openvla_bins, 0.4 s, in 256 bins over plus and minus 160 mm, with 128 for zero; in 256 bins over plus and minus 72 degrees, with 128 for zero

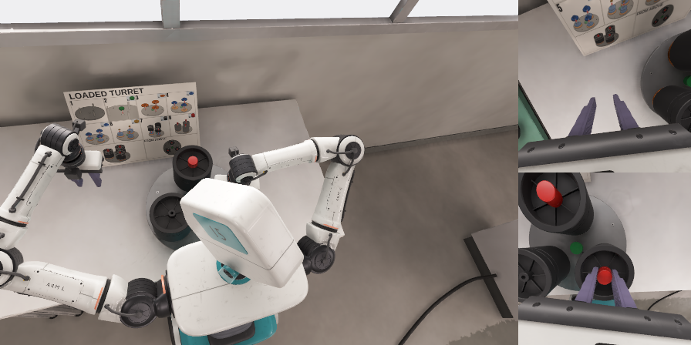R -95 95 1074, -20 41 89, 98 2 22, 32. L -518 29 985, -20 41 89, 98 2 22, 41. Base. Camera 1196, 20 -41 -89

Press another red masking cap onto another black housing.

128 128 129 128 128 128 99 128 128 128 128 128 128 82 128 128 128
